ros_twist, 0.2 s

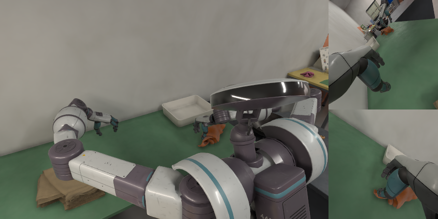R 607 -277 121, 7 0 -100, 99 -8 7, 45, tips 22 26 153, 30 90 155, 6 91 154. L 882 233 147, 14 -17 -98, 17 98 -14, 70, tips 21 -13 153, 30 -103 155, 5 -103 154. Base. Camera -187 492 962, 72 -45 -53, -51 -86 3

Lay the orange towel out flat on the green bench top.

right_twist: {linear: {x: -0.003, y: -0.012, z: -0.009}, angular: {x: 0.00, y: 0.00, z: 0.00}}
right_gripper: {position: 0.045}
right_thumb: {thumb_x: 0.000, thumb_y: 0.000, thumb_z: 0.000}
right_index: {index_x: 0.000, index_y: 0.000, index_z: 0.000}
right_middle: {middle_x: 0.000, middle_y: 0.000, middle_z: 0.000}
left_twist: {linear: {x: 0.000, y: 0.000, z: 0.000}, angular: {x: 0.00, y: 0.00, z: 0.00}}
left_gripper: {position: 0.069}
left_thumb: {thumb_x: 0.000, thumb_y: 0.000, thumb_z: 0.000}
left_index: {index_x: 0.000, index_y: 0.000, index_z: 0.000}
left_middle: {middle_x: 0.000, middle_y: 0.000, middle_z: 0.000}
cmd_vel: {linear: {x: 0.000, y: 0.000}, angular: {z: 0.00}}
